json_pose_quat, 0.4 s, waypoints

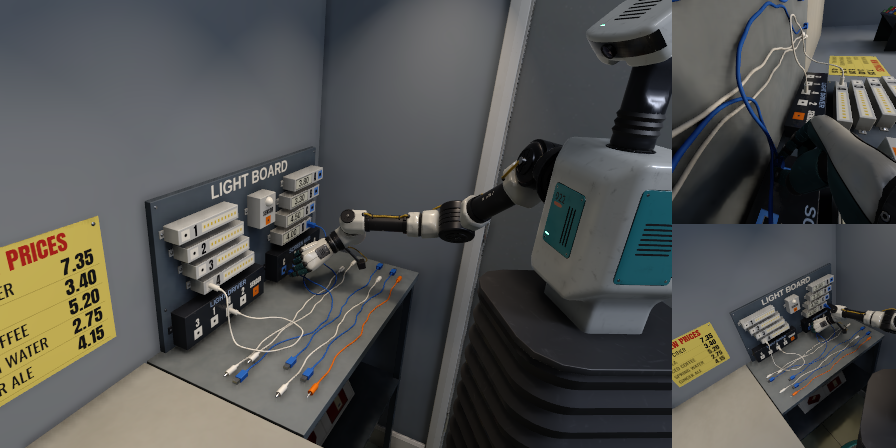R 519 -553 43, 67 -37 -64, 50 87 1, 4, tips 15 33 125, 16 59 126, 7 45 63, -10 43 55, -22 42 50. Base. Camera 512 654 701, -8 -92 -38, -100 6 6
{"arm": {"position": [0.519, -0.553, 0.043], "rotation": [0.409, 0.236, 0.875, -0.103], "gripper": 0.004, "thumb": [0.015, 0.033, 0.125], "index": [0.016, 0.059, 0.126], "middle": [0.007, 0.045, 0.063], "ring": [-0.010, 0.043, 0.055], "little": [-0.022, 0.042, 0.050]}, "base": [0.000, 0.000, 0.000]}

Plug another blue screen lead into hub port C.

{"arm": {"position": [0.528, -0.558, 0.043], "rotation": [0.408, 0.240, 0.874, -0.105], "gripper": 0.000, "thumb": [0.016, 0.049, 0.120], "index": [0.018, 0.043, 0.120], "ring": [-0.010, 0.044, 0.055]}, "base": [0.000, 0.000, 0.001]}
